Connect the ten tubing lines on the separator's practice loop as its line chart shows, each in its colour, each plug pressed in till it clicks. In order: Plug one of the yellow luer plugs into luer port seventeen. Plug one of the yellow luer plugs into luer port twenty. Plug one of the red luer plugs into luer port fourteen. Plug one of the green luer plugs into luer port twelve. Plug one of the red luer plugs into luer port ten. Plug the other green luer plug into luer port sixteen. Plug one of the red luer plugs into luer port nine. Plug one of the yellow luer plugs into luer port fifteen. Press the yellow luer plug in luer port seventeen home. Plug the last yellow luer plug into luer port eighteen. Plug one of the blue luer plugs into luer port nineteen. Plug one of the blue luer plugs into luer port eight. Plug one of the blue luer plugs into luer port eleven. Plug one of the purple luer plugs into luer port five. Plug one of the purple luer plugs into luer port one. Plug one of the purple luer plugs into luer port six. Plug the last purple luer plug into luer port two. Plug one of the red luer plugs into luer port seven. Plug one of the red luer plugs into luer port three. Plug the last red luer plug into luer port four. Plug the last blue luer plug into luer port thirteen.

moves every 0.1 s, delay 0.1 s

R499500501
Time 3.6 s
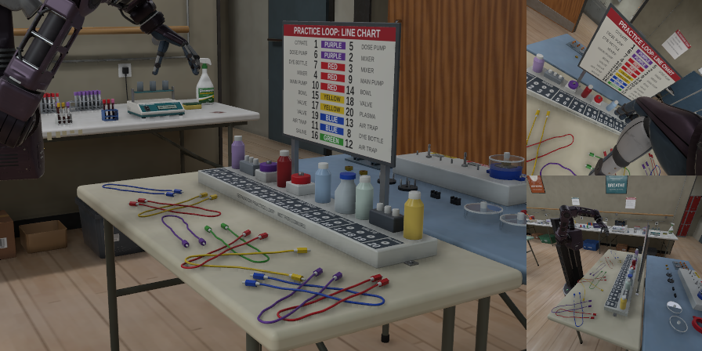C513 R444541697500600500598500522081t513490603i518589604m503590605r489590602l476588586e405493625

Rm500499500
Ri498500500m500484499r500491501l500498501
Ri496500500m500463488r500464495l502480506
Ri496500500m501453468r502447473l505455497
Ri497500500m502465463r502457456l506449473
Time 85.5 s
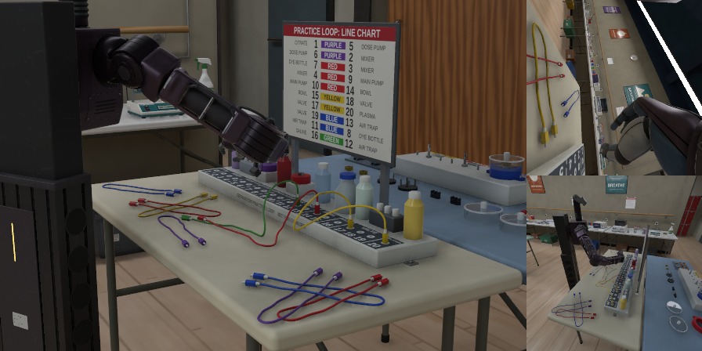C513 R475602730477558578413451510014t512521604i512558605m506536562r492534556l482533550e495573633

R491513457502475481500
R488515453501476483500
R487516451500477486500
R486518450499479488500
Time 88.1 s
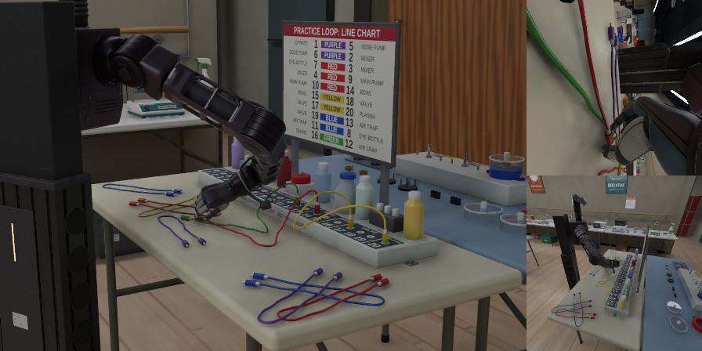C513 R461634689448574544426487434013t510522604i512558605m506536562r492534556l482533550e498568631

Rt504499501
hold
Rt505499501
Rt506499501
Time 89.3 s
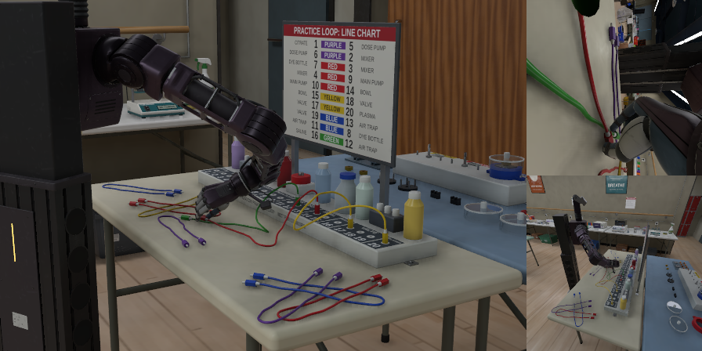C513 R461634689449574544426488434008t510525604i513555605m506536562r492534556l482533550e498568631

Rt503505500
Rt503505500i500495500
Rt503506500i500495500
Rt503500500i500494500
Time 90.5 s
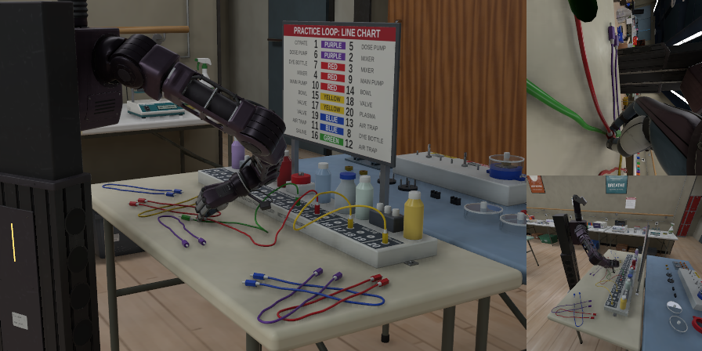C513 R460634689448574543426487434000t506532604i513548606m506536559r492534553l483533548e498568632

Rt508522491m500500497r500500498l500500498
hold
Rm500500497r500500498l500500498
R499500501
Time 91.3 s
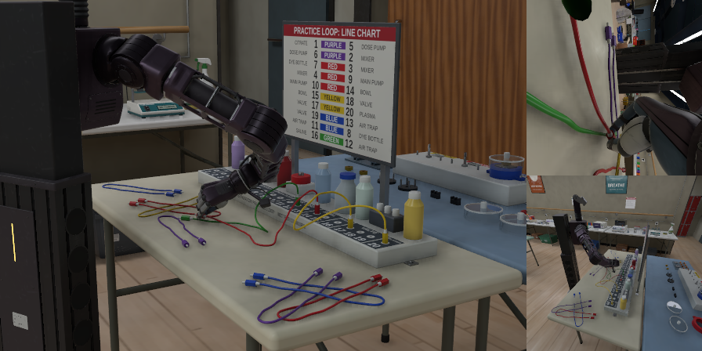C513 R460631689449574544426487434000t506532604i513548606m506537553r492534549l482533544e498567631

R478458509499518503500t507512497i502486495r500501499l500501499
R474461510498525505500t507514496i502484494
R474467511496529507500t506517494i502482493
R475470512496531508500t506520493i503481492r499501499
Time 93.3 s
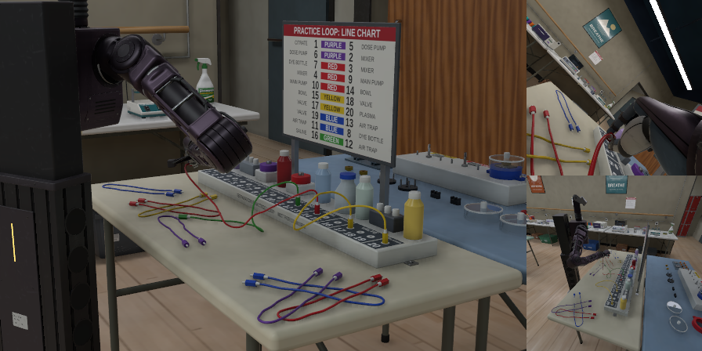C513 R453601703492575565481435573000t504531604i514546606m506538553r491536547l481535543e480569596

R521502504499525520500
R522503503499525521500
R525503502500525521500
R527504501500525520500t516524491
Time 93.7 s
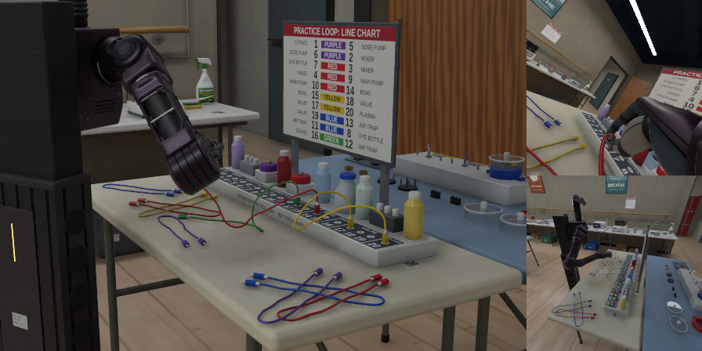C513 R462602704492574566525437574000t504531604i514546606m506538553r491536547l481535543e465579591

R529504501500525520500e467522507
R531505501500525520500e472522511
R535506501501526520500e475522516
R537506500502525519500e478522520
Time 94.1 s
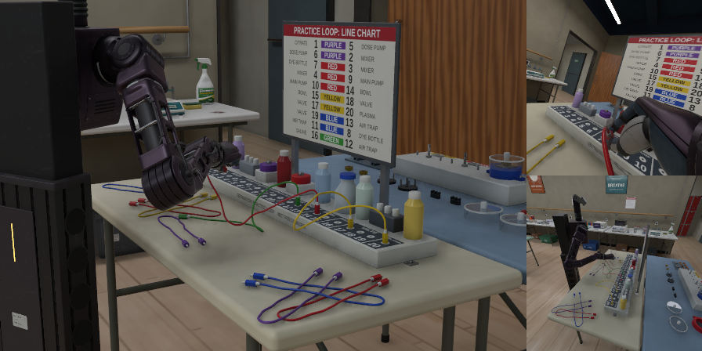C513 R474603704494573569564450558000t510530605i514547606m506538553r491536547l481535543e452588593

R540507499502525519500t508525489e481522524
R541508499502525518500t505525489e485522528
R541509500502526518500t501525489e487522534
R540510501503527517500t500524490i504476489e488522538
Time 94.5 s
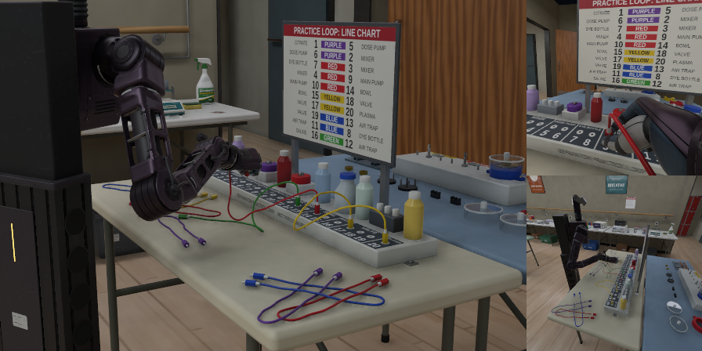C513 R490606703500570572590469530000t515530605i513548606m506538553r491536547l481535543e444596602

R538512501503526516500e489521542
R536515502502525515500e492518544
R530517503501520512500e500511534
R523517505501514507500e504506523
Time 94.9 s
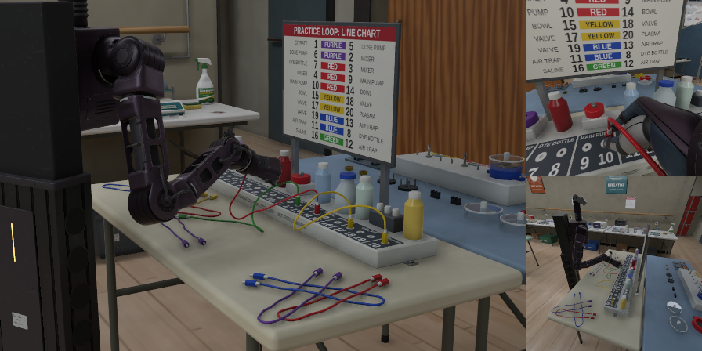C513 R505612703509568573600491497000t511531605i514549606m506538553r491536547l481535543e440604617

R514512504e503503512
R507507503t505517494i502481493
Rt505512496i501487495r500501500
R501501501500500500500
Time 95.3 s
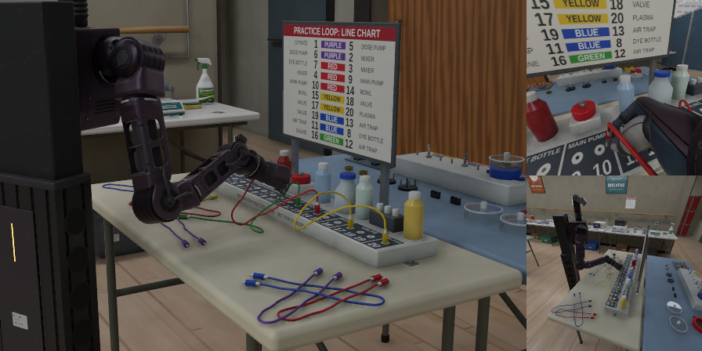C513 R511616704512568572599495488000t509531605i514548607m506538553r491536547l481536543e441606623

Ri501486495
hold
hold
hold
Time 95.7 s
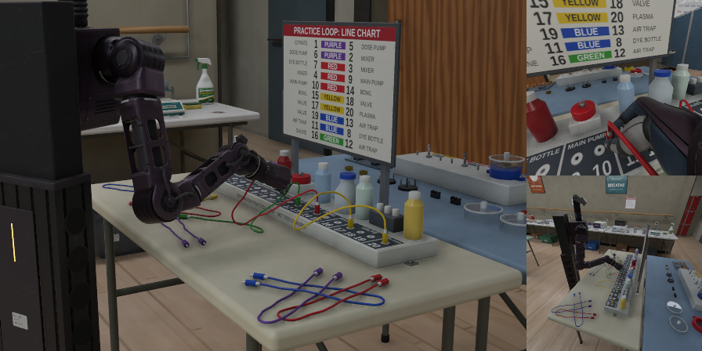C513 R511617704512568572599495488001t509530605i513548606m506538553r491536547l481536543e441606623

R499500504498500502500
R499501508496500505500
R499502513493500508500
R499503515491500510500
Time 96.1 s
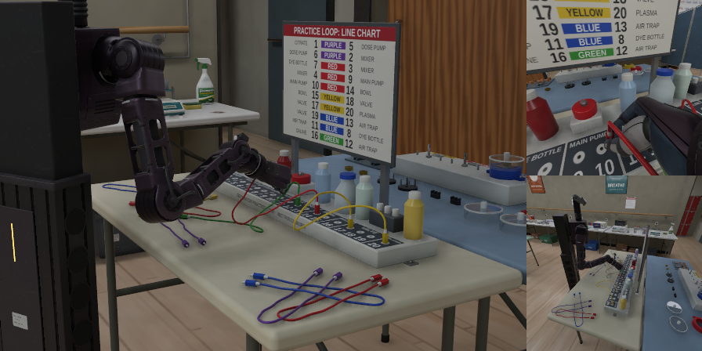C513 R511617706510571570599499488001t509530605i513548606m506538553r491536547l481536543e443606625

R499504513492500508500t504515496i502485495
R499504509495500505500t504514496i502486495
R499504505497500502500
R499504502
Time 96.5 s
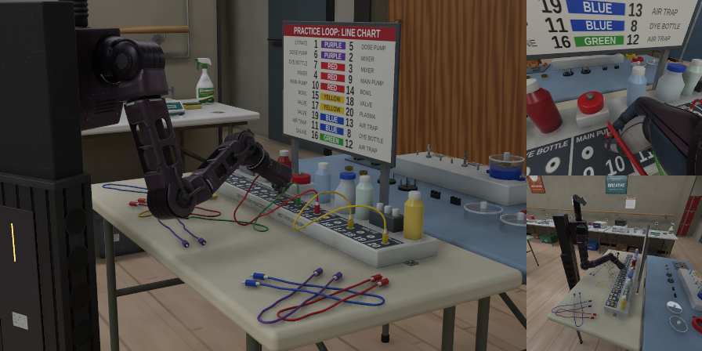C513 R510619710503578563599507487001t509529605i513548606m506538553r491536547l481536543e448606632

R499504500
R499504500
R499504500
R499505501t505516495i503485494
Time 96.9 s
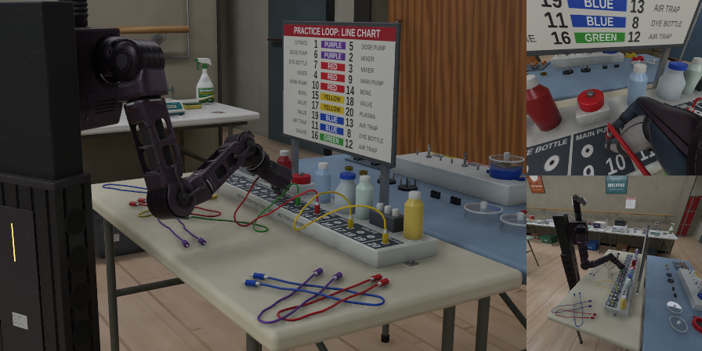C513 R510620710503578563599507487001t509529605i513548606m506538553r491536547l481536543e448606633

R498506501t505518494i503482493
R498507501t505521493i504481492
R499507501t504523492i501479491
R501507502t505524490i501478489
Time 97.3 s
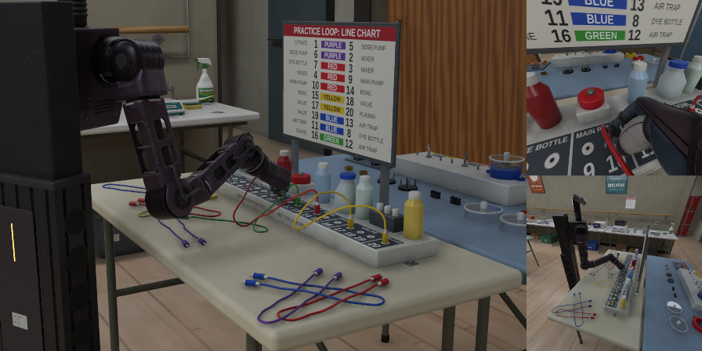C513 R510621710503578563599506487000t509529605i514547606m506538553r491536547l481536543e447606633

R501508501t506526489i504477489
R501509500t506527489
R500509498
R499509498
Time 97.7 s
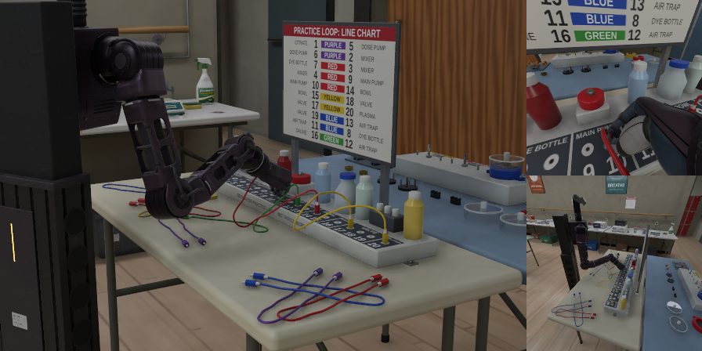C513 R510621710503577563599506488001t509528605i515545606m506538553r491536547l481536543e447606633

R498510500
R498511502
R499511502
R500511501
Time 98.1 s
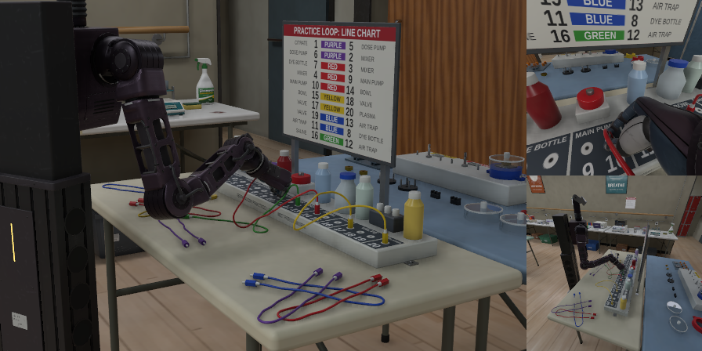C513 R510621710503577563599506487001t509528605i515545606m506538553r491536547l481536543e447606632

R500511501
hold
hold
R499502500
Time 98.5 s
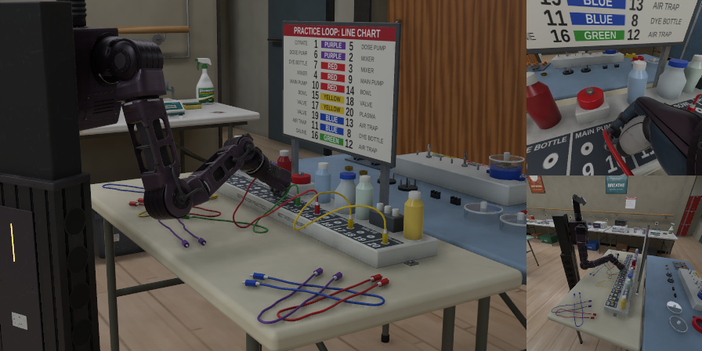C513 R510622710503577563599506487001t509528605i515545606m506538553r491536547l481536543e447606632

R499494499499500501500
R500489496503500497500
R500487492507500493500
R499489488509500490500t509522492i502482491
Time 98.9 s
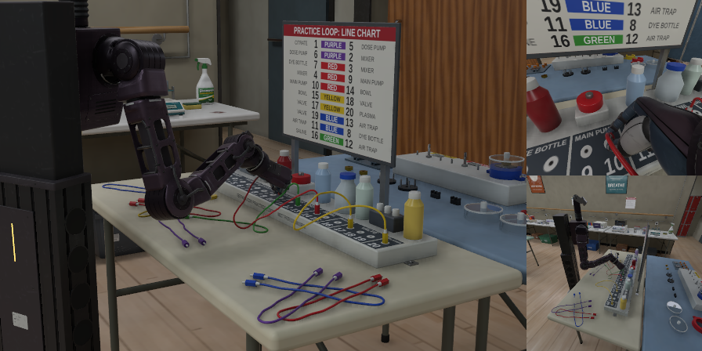C513 R510619709505576565599504488000t504530604i515545606m506538553r491536547l481536543e447606632

R499493487509499490500t510515496i501488495
R500497489t511512497i500490496e492497482
R501500494502500497500e498498489
R501501498
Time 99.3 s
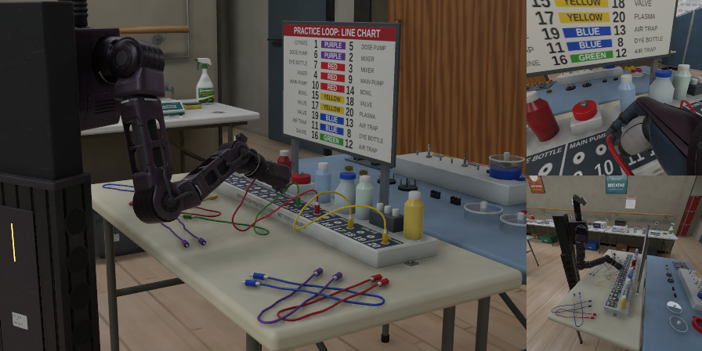C513 R510616704512569572599495488000t503530604i514545606m506538553r491536547l481536543e442606624

hold
hold
hold
hold
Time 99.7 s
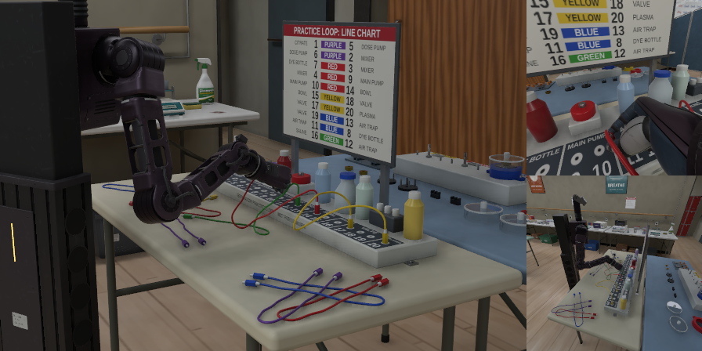C513 R511616704512568572599495488000t506529605i514546606m506538553r491536547l481536543e442606623

hold
R498496504
R496491507501499499500
R493485513501492491500
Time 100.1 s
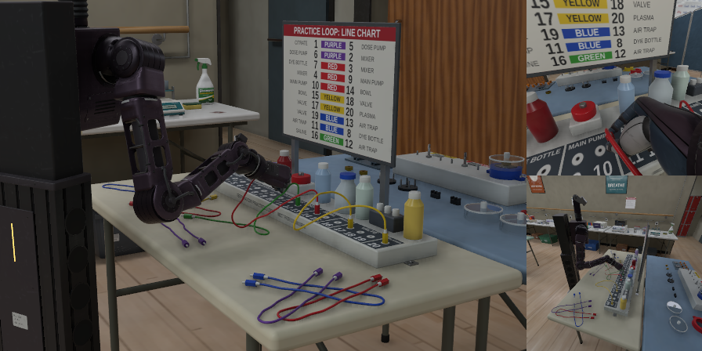C513 R511616705512568572599495488001t506529605i513546606m506538553r491536547l481536543e442606624

R491483516500485483500
R490481519498481476500
R489480521497481474500t507517495i502486495
R488481520496482472500t508519494i503484494
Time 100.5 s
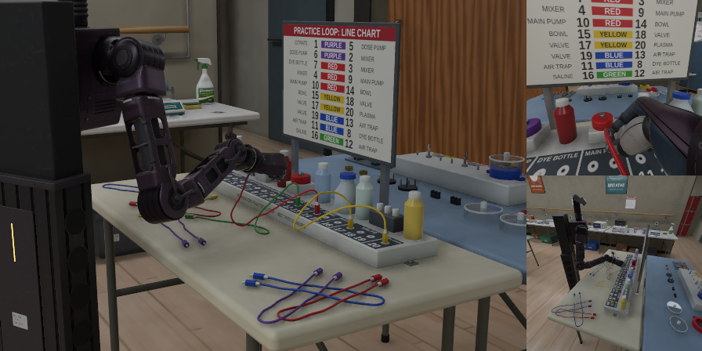C513 R507608711514566574595471507001t506529605i513546606m506538553r491536547l481536543e445605621

R487483519495482472500t508521493i504482492
R486486516494481473500t508523492i504480491
R486489513494481473500t508525491i504479490
R486492511494480473500t509526490i505478489
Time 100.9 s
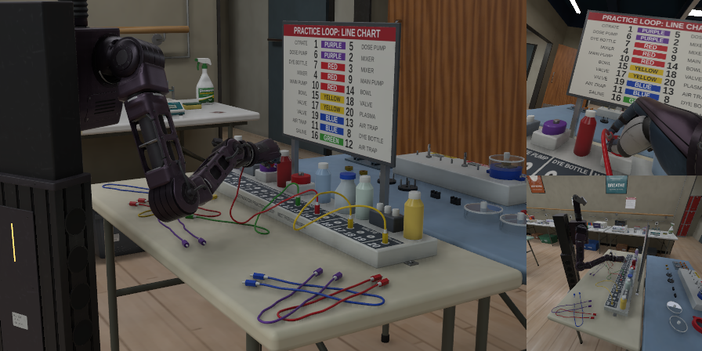C513 R503602718521565573573440533000t506529605i514545606m506538553r491536547l481536543e451602618

R486493509494480474500i504478489
R485494508494479475500
R486496507494479475500
R486497506493479475500
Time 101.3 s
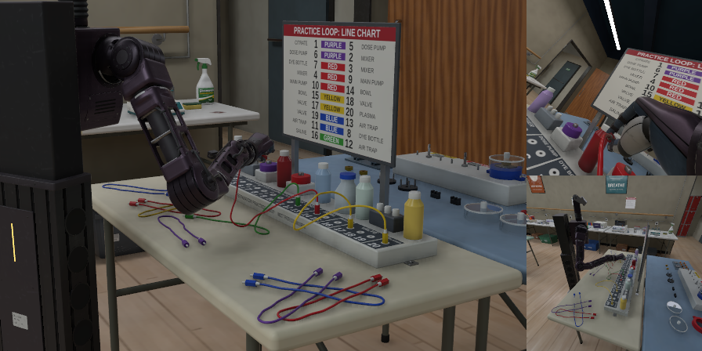C513 R497599722523563574536423553000t504530604i515544606m506538553r491536547l481536543e462596612

R486497505493479475500t513525491
R486498504493478476500
R485499504494477476500
R485500504494476477500t515524491i503480490
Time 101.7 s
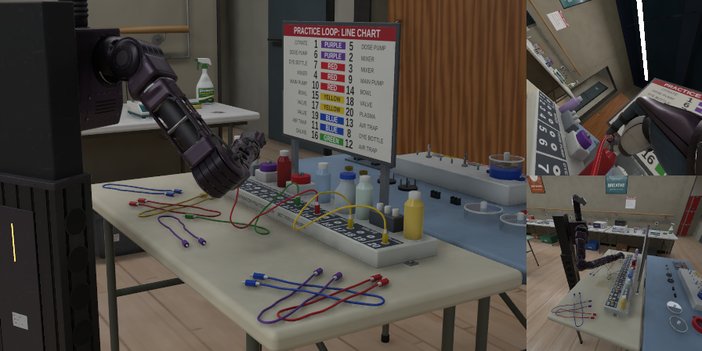C513 R492599723523562575491424565000t503531604i515544605m506538553r491536547l481536543e475586610

R484500503494476478500
R484501502495476478500
R482502502496475478500
R481504501497473479500t516525490e520479514
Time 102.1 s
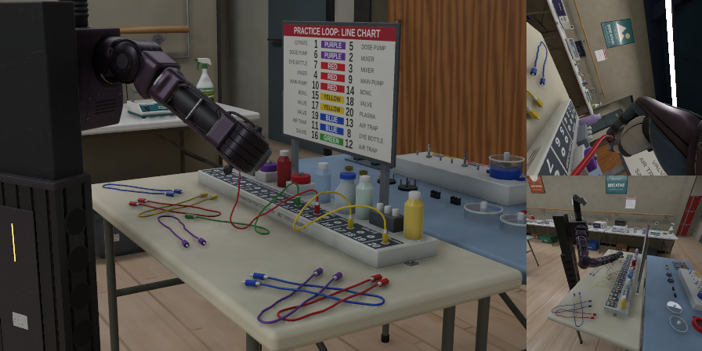C513 R485599724517560578449438559000t503531604i514544605m506538553r491536547l481536543e488573612

R480506500498472480500
R479509498499472482500
R477510498500472482500
R475513496500471484500t517525490
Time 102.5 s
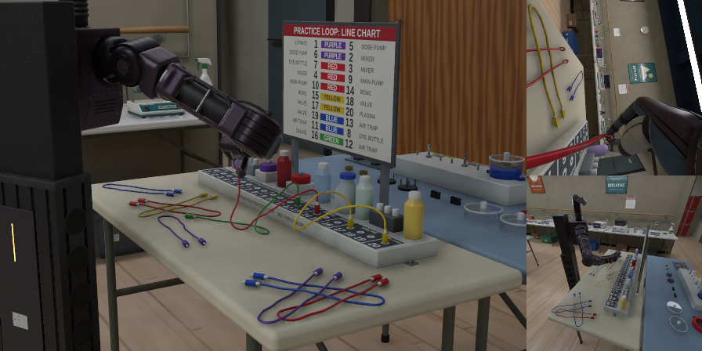C513 R477602724503559581416458534000t503531604i514544606m506538553r491536547l481536543e495567618

R472517495501470485500
R470521493501469487500
R469524492501469489500
R470526491502469491500
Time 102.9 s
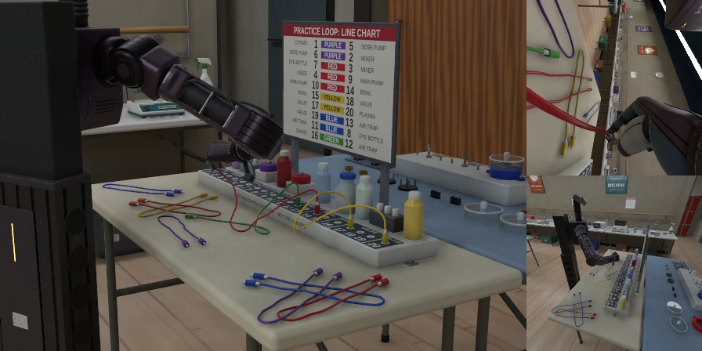C513 R466609721482559579403476496000t505530605i514546606m506538553r491536547l481536543e496569625

R472527490502468493500
R474529491500469493500
R475530493498471493500t507526489
R480529495497478493500
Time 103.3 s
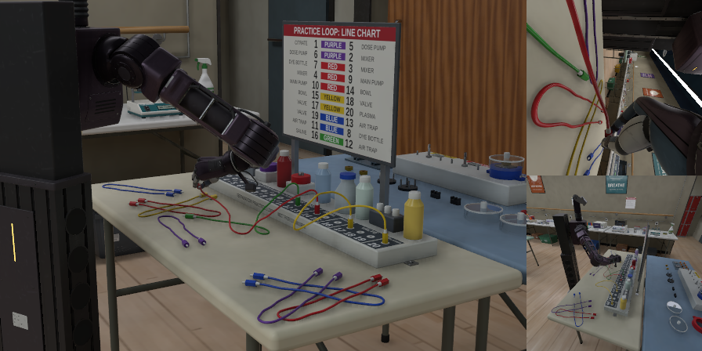C513 R454620717457560567412486455001t515529606i513547606m506538553r491536547l481536543e494575636

R486526496497485494500t500526489e495507522
R492519498e499501513
R496511499t499526489e501499507
R499506500t498519493i503482493
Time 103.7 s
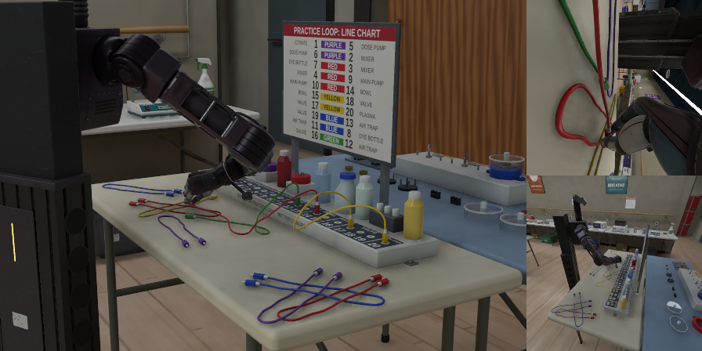C513 R449630715449565557420490440001t515529606i513547606m506538553r491536547l481536543e492578645

R499506500t498514496i502487496
R499507500i501486495
R499507500
R499505500t504513496
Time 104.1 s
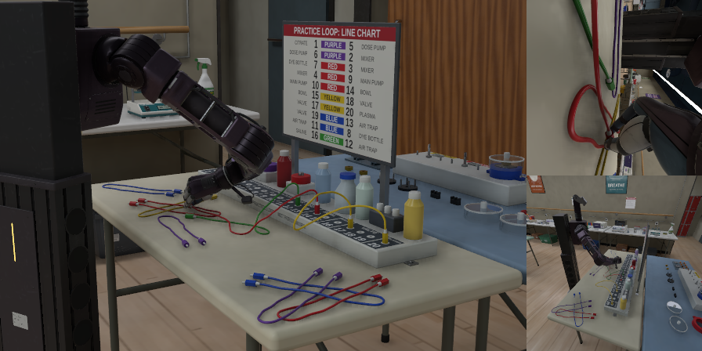C513 R449633715450565557420490441001t509529605i513548607m506538553r491536547l481536543e491579646

Rt505515495
hold
hold
hold
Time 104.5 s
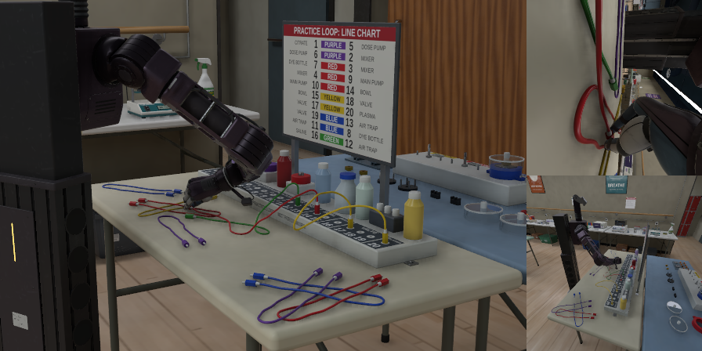C513 R449633715450565557420490441001t509529605i513548606m506538553r491536547l481536543e491579646

hold
hold
hold
hold
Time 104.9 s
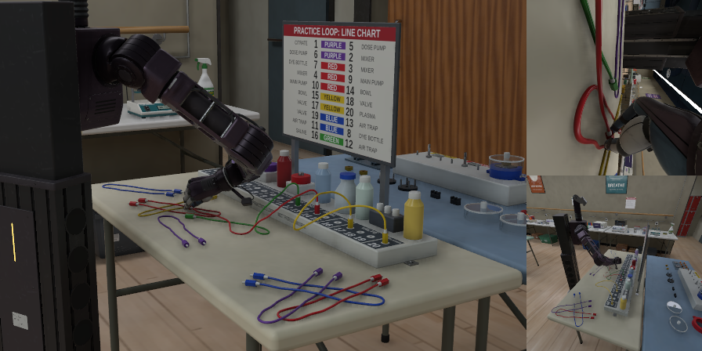C513 R449633715450565557420490441001t509529605i513548606m506538553r491536547l481536543e491579646

hold
R502494500
R506489500500501500500
R514486499500505500500
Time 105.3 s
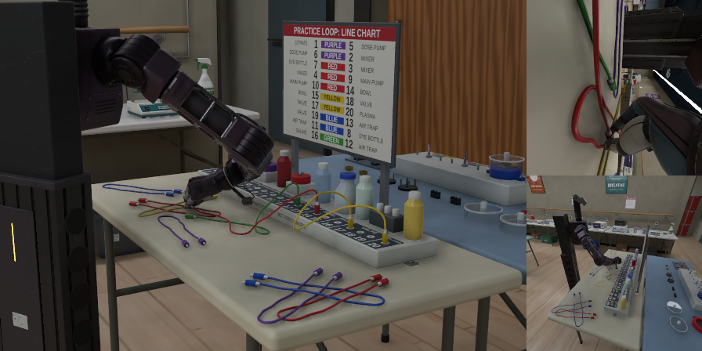C513 R450632715450565557420490441001t510529605i513548606m506538553r491536547l481536543e491579646

R521488499500509500500
R527492498500513500500
R528497498500515500500
R529501498500516500500
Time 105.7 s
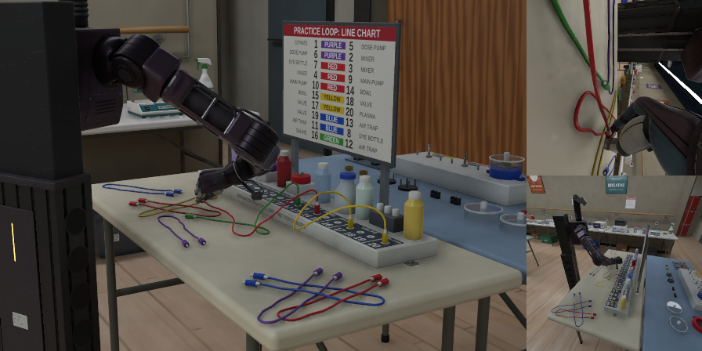C513 R459628715458565563413490452001t510529605i513548606m506538553r491536547l481536543e494575641

R528504499500516499500
R525510499500514499500
R520513499500511500500
R512513499
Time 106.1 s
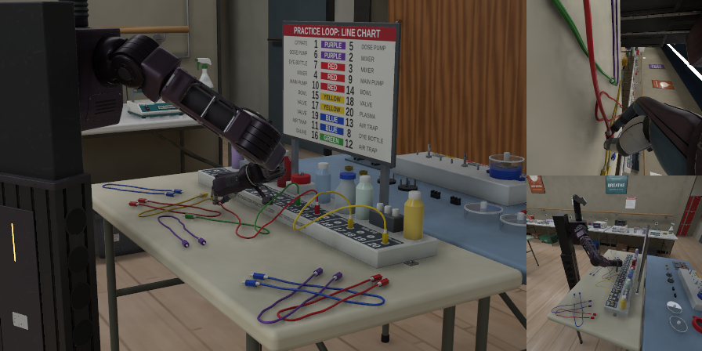C513 R470631715471566570405490470001t510529605i513548606m506538553r491536547l481536543e495574635

R504509500
hold
R499501500500501499500
hold
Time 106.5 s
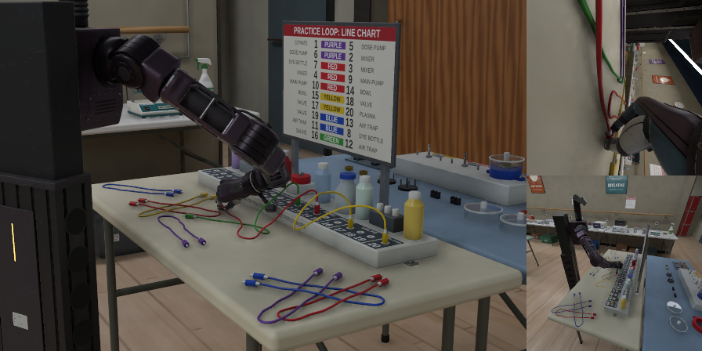C513 R472634715473565571404490473001t510529605i513548606m506538553r491536547l481536543e494575635

hold
hold
Rt502508498i501493498
Rt500499500i500499500
